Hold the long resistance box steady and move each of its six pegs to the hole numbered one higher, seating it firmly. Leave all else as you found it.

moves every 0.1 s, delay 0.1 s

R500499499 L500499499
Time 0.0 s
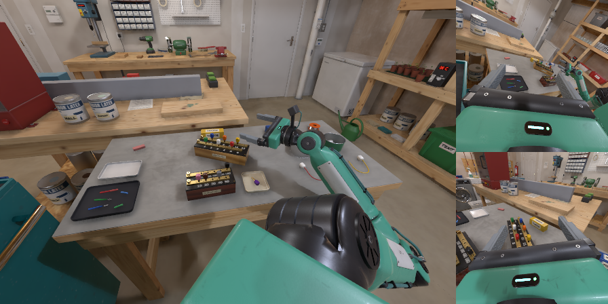C538 R521580395420507560557477579110e609625297 L384555288537508592589469467110e383622183

R500498499 L500498499
R501494499e500495501 L501495498e500496500
R501489498e500490500 L501490498e501491500
R501484498e500485500 L500484498e501485500
R500480498e500481500 L500480499e500481500
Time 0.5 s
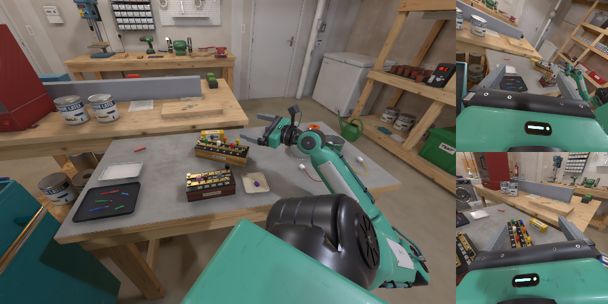C538 R521580395420507560557477579110e609626297 L384554288537508592589469467110e383623183

R500476499e500478502 L500476499e499477501
R500473499e501476504 L501473499e498475501
R501473499e501477503 L501474498e498476501
R501476499e500478502 L501477498e500478501
R500478499e500479500 L500478498e501479500
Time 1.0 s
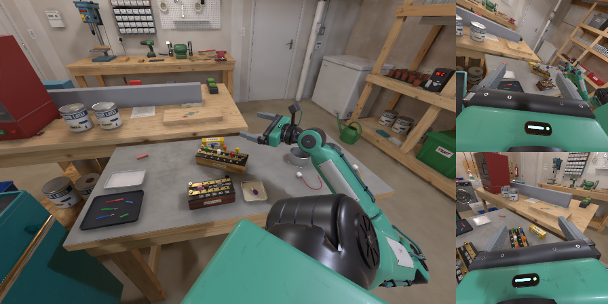C538 R521578395420508560557477579110e609625298 L384553288537508592589469467110e382621184

R500477499e500478501 L500476499e500478501
R501477498e500478500 L500477499e500478500
R501477498e500478500 L501478499e500479500
R500477499e500478501 L501477498e500479500
R500478499e500478501 L500478498e500479500
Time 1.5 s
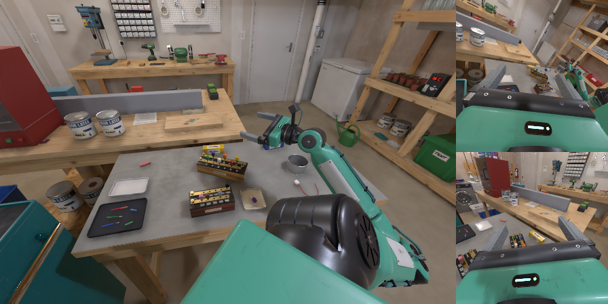C538 R521578395420507560557477579110e609625298 L384553289537508592589469467110e382621184

R500478499e500479501 L500478498e500479500
R501478498e500479500 L500479499e500479500
R501477498e500479501 L501477499e500479501
R501478498e500479500 L501478498e500480500
R500478499e500479501 L501478498e500479500
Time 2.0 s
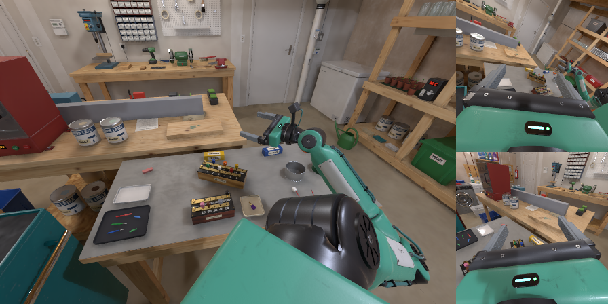C538 R521578395420508560557477579110e609625298 L384553288537508592589469467110e382621184

R500478499e500479501 L500479498e500479500
R500478499e500479501 L500478499e500479501
R501478498e500479500 L500479499e501480500
R501478498e500479500 L501479498e501479500
R501479498e500479500 L501479498e501480500
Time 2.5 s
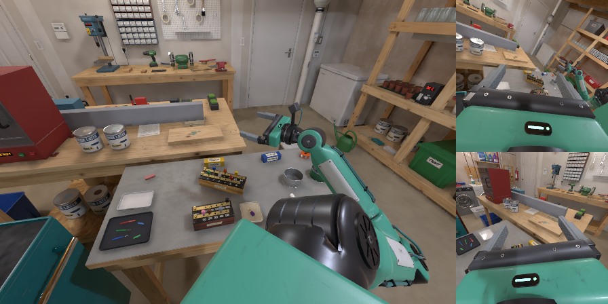C538 R521578395420508560557477579110e609625298 L384553289537508592589469467110e382621184

R500479499e500479501 L500478498e500479500
R500478499e500479501 L500478498e500479500
R500478499e500479500 L500479498e501480500
R501482498e499480497 L501483498e503482499
R501488498e499485497 L501488499e503487498
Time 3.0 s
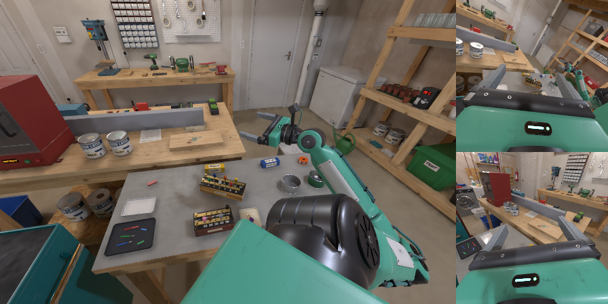C538 R521579395420507560557477579110e609626298 L384553288537508592589469467110e383622184

R501492498e499492499 L501493498e501492499
L500497498
R500498499
hold
hold
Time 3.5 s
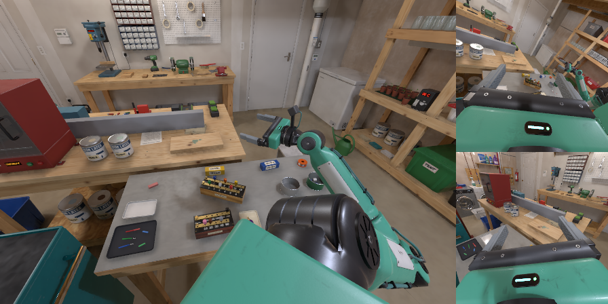C538 R521580395420508560557477579110e609625297 L384555288537508592589469467110e383622183

hold
R501513498497499497500 L506509505500501501500
R500529498494498493500 L511521513499502503500
R501544498492497489500 L517532521498503504500
R502552498490497487500 L520537524498503504500
R503556497489497487500e512486495 L522541526498503504500
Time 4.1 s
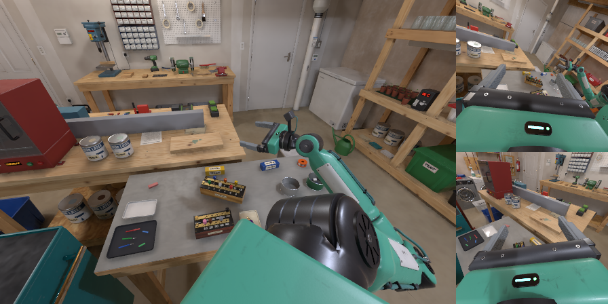C538 R521594395420522556552478583110e612623294 L389565295540511591589472464110e387627186

R503557496489497487500e511486498 L521541526498503505500
R504556496490497487500e509487502 L521542526498503505500
R504556496490497487500e501498504 L521542525498503505500
R504556497489497486500e495506507 L521542525498503504500
R504556496489497486500 L520541526498503504500
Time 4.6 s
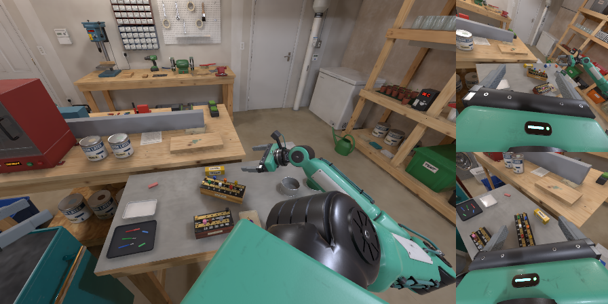C538 R522621393425547546543482588110e614619294 L399585308544517588589478460110e394633190

R503555496489496486500 L521542526497503504500
R502554496488496485500 L521541525498502505500
R501549497488497485500 L521541525498502505500e516510515
R500544497489497486500 L521542526498503504500e517509517
R499534497490497487500 L520542525498503504500e515507518
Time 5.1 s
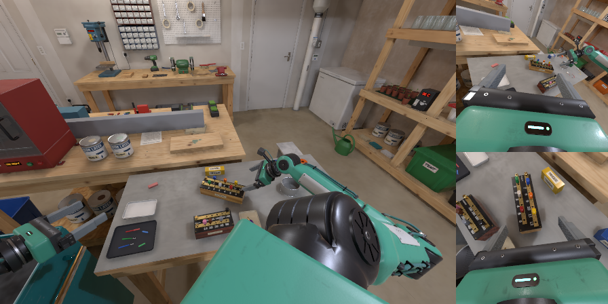C538 R524651392438573529534492594110e614617303 L410608323546524585588483457110e402639197

R498524498492498489500 L520541525498503505500e514505518
R497514499494498492500 L520541525498503505500e514504519
R498508499496499495500 L521541525497503505500e514503520
R499504498498499497500 L521541525497503505500
R499501498499499498500 L520540526498503505500
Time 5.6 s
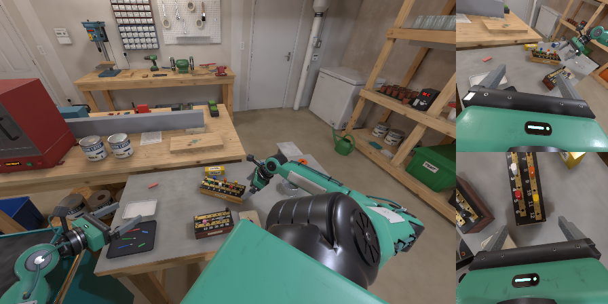C538 R523664392451586516529499596110e613612315 L421631337550532581587488452110e410642206

R499500498499500499500 L520541526498503505500
R500499499 L521541526497503506500
L521540526497504507500
L521539525497504507500
L518534522497504506500
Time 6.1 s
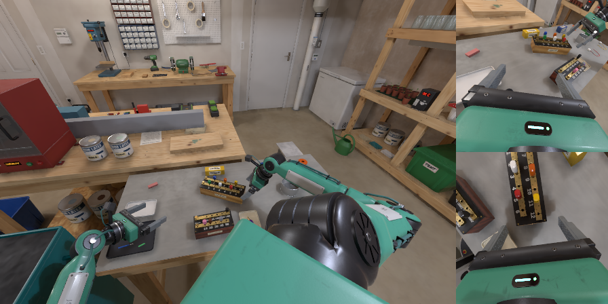C538 R522664392452587514529500596110e612612316 L433655353552541575584495445110e418640222

L516527518497504506500
L511519514497503505500e511491522
L508512509498502505500
L505507504499501503500
L503503502499501502500
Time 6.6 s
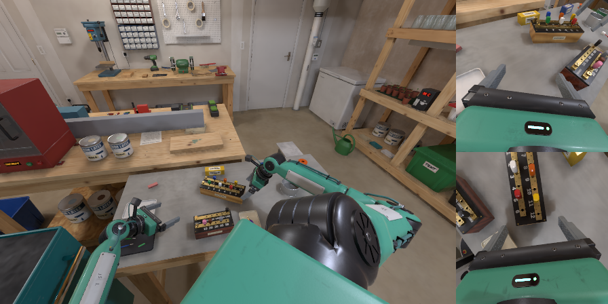C538 R522664391452587514529500596110e612612316 L439667361552549570580500441110e423636231

hold
hold
hold
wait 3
R500498497 L501498497
hold
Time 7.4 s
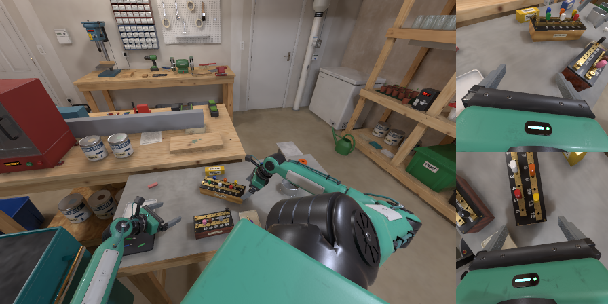C538 R522664391452587514529500596110e612612316 L440668362552550569580500440110e423636232

hold
R500498499
hold
R500499499
R497505499
R494512500
